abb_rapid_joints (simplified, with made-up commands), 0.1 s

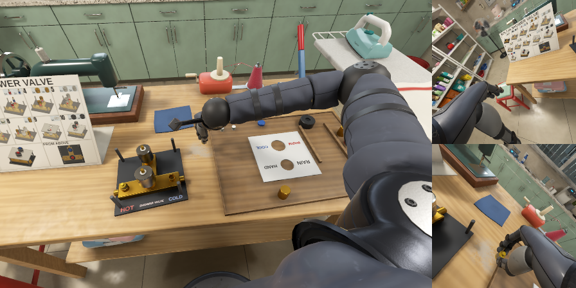R joints 82 54 -101 116 39 -71 87, 534 -229 80, 0 0 -100, 97 -22 0, 7, tips 15 34 124, 24 56 126, 7 58 125, -10 41 57, -21 41 52. L joints -37 62 86 133 86 -105 23, 291 466 313, 0 0 -100, -98 -18 0, 96, tips 15 12 123, 21 -106 124, 4 -106 125, -13 -107 122, -28 -104 102. Torso joints 646. Base. Head -30 50. Camera 117 -38 593, 56 -32 -77, -50 -87 0
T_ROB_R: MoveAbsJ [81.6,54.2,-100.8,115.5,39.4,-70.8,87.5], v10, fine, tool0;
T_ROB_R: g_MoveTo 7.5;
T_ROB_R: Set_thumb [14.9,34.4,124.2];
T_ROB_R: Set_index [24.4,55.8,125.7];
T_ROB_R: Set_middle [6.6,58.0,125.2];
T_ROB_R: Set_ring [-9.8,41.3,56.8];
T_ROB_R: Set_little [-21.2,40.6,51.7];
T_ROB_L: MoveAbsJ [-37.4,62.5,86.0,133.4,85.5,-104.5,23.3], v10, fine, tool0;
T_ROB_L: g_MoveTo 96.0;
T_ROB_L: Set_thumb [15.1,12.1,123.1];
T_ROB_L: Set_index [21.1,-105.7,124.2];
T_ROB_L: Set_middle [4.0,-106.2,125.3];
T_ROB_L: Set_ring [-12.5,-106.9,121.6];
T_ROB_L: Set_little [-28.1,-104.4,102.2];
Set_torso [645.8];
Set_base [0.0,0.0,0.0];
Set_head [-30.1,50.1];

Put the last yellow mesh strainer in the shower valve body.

T_ROB_R: MoveAbsJ [81.1,48.8,-99.7,119.0,39.1,-77.8,92.8], v300, fine, tool0;
T_ROB_R: g_MoveTo 0.0;
T_ROB_R: Set_thumb [15.7,46.2,120.4];
T_ROB_R: Set_index [22.3,50.2,123.1];
T_ROB_R: Set_middle [6.3,52.8,123.0];
T_ROB_R: Set_ring [-10.4,41.7,56.4];
T_ROB_R: Set_little [-20.8,40.5,51.8];
T_ROB_L: MoveAbsJ [-37.4,62.2,85.9,133.4,85.3,-104.3,23.1], v20, fine, tool0;
T_ROB_L: Set_thumb [15.0,12.0,123.1];
Set_torso [647.4];
